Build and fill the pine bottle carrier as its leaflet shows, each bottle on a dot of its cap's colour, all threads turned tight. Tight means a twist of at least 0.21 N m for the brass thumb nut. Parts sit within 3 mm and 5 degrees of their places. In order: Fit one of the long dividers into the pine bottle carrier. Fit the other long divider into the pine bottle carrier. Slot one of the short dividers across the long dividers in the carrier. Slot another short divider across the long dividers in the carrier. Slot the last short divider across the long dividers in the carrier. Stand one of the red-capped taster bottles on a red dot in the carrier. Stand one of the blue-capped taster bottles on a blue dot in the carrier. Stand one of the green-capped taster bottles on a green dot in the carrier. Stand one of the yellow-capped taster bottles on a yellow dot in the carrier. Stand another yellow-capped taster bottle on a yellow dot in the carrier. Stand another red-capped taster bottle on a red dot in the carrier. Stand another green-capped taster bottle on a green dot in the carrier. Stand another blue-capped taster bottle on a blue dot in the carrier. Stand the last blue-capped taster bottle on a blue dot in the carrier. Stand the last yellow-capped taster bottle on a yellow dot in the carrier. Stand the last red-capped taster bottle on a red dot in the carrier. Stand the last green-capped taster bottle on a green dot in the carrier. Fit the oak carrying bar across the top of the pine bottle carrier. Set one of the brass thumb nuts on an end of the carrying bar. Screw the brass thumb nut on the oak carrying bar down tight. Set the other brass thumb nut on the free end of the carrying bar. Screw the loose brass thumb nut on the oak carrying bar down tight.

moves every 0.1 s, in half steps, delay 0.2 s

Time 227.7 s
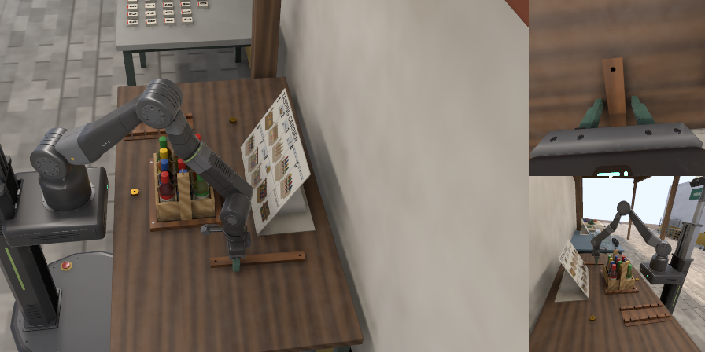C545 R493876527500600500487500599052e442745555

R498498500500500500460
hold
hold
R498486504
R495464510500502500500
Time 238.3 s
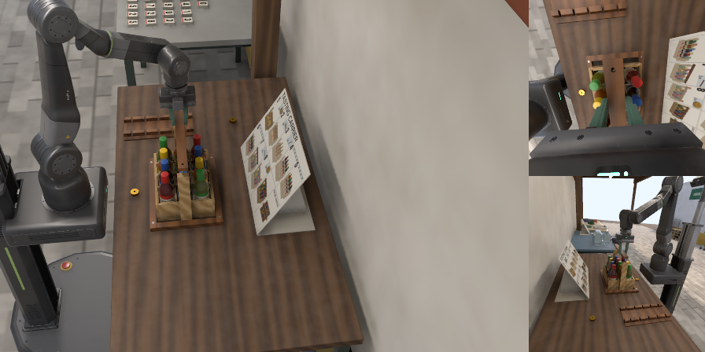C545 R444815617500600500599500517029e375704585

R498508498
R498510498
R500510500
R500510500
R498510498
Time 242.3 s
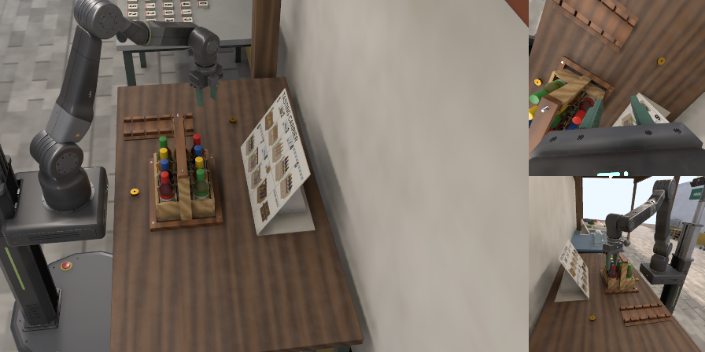C545 R464822656500600499565501576050e397717612

R530550561500462500500
R532552562500462500500
R533556566502464498500
R535558570502464498500
R536562574502466500500
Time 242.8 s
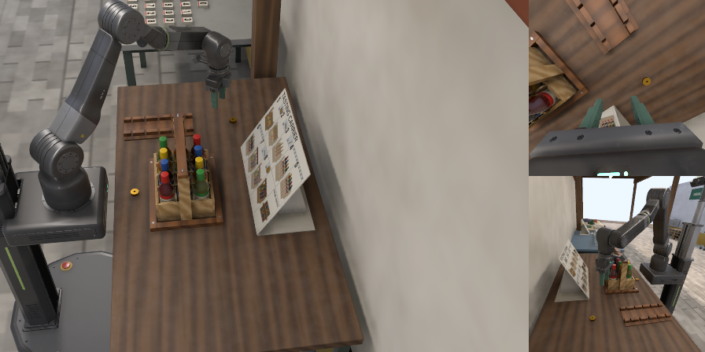C545 R473837673499600499533501594050e408731627

R535560568502472500500
R527554553500480498500
R517542534500488498500
R506530515
R502516502
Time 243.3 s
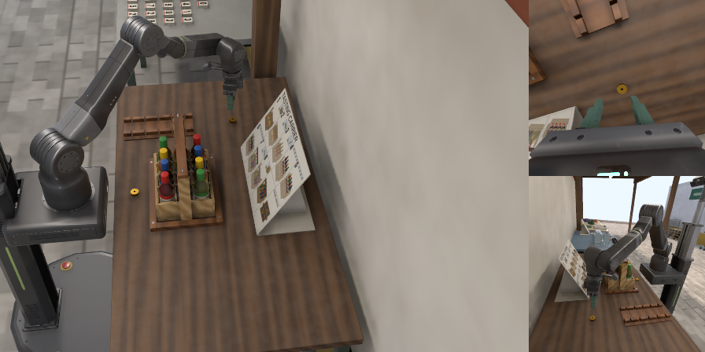C545 R483855693500600499504501600050e418754643

hold
hold
R500498498
hold
R498502498500496500500
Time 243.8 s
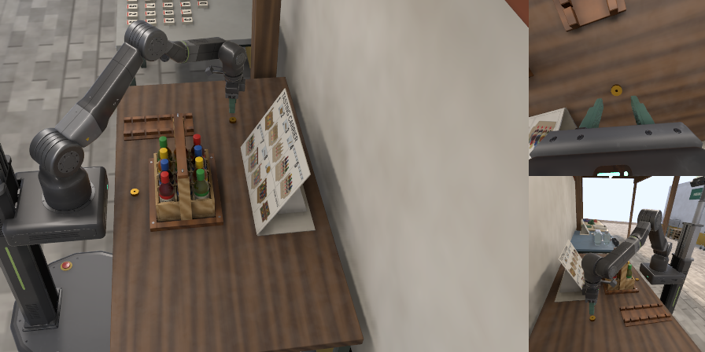C545 R484858694500600500503500600050e419756644

R498514498500488500500
R498526498502480500500
R498528498502470500500
R498526496500464500500
R498526498500464498500
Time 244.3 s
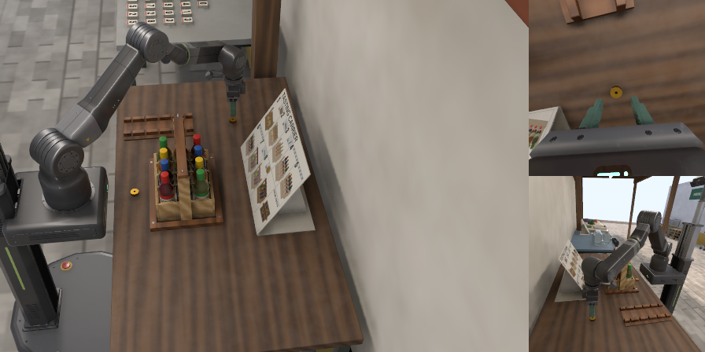C545 R484863694499600500488500599050e420758645

R500530498500470498500
R498536498500480500500
R498538498500488500500
R498530498
R498518498
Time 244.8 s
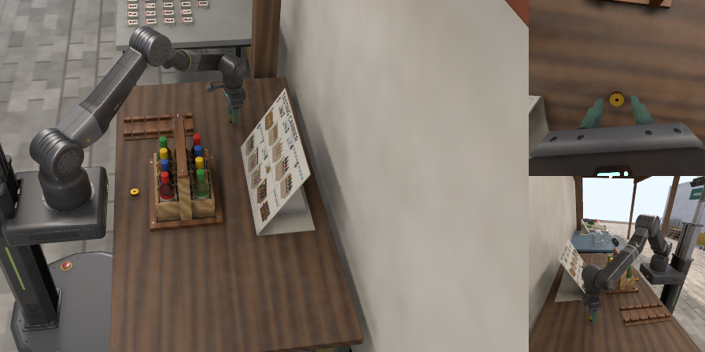C545 R484872694500600500465500594050e421762646

R498506498
hold
hold
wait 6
R500496498500500500460
R500496498500500500460
